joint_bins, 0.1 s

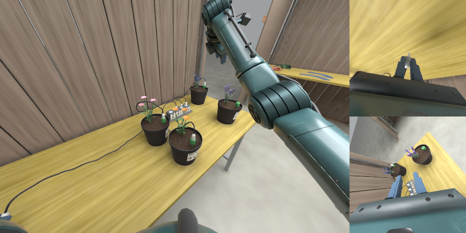R joints 95 -5 -32 43 1 -99 -95, 701 -146 463, 66 -37 -66, -74 -44 -50, 30. L joints -40 22 73 127 68 -98 -33, 177 521 107, 42 -2 -91, 7 100 1, 14. Torso joints 401. Base. Camera 117 7 546, 82 7 -57, 9 -100 0

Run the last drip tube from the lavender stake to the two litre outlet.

128 128 128 128 128 128 128 70 128 128 128 128 128 128 128 0 128 129 129 134
